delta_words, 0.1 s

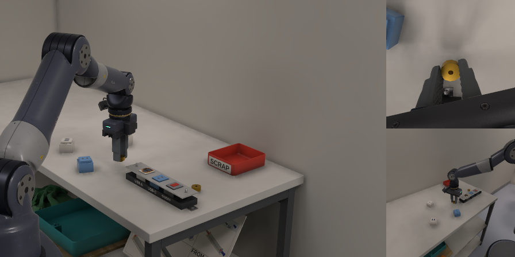R -197 731 1780, 0 100 -1, 50 1 86, 24. Base. Camera 772, 1 34 94, 100 -3 0

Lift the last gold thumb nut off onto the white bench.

R down 19 tipaway 0 close 24 B500500500
